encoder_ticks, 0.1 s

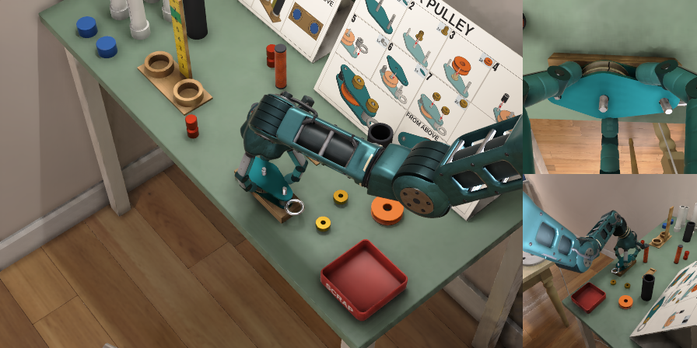R joints -13 31 62 -31 -66 -127, 595 67 51, 0 0 -100, -83 55 0, 60, tips 0 -38 152, 31 18 152, -35 20 152. Torso joints 706. Base. Camera -105 724 1316, 45 -41 -80, -70 -71 -3
1899,2397,2752,1698,1299,598,60,0,-38,152,31,18,152,-35,20,152,706,0,0,2048

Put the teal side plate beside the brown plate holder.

1899,2397,2763,1700,1290,593,45,0,-32,151,25,14,150,-23,14,149,706,0,0,2048
